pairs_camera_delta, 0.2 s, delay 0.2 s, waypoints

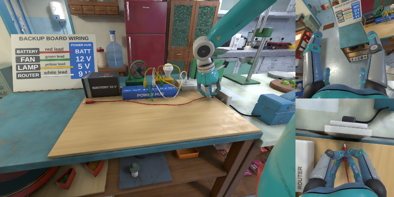R 279 -18 555, 38 76 52, -45 65 -61, 5, tips 0 -6 120, 7 0 119, 0 13 121, -13 0 121. L -448 -66 -211, -15 4 99, 82 -56 15, 126, tips 0 73 123, 73 0 123, 0 -73 123, -73 0 123. Base. Head -44 28. Camera 272, 0 -88 -47

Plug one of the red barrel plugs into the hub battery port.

R: position x=+1 y=+4 z=+2 rotation rx=-0.2 ry=+0.1 rz=+0.5 grip=-5 thumb thumb_x=+0 thumb_y=+3 thumb_z=+3 index index_x=-8 index_y=+0 index_z=-1 middle middle_x=+0 middle_y=-33 middle_z=-29 ring ring_x=+33 ring_y=+0 ring_z=-29 | L: position x=+1 y=-1 z=+1 rotation rx=+0.1 ry=+0.3 rz=+0.2 | base forward=+0 left=+0 turn_left=+0.0 | head pan=+0.2 tilt=+0.0
